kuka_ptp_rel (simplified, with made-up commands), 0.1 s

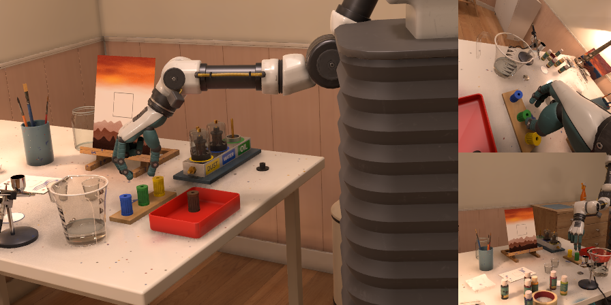R joints 20 -2 72 6 -56 -14, 558 -189 816, 0 0 -100, 98 21 0, 30, tips 15 24 124, 24 69 125, 6 70 125, -10 41 66, -22 40 59. Torso joints 446. Base. Camera 205 1306 1338, 10 -95 -31, -99 -9 -6

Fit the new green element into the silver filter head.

GRIP(30.1)
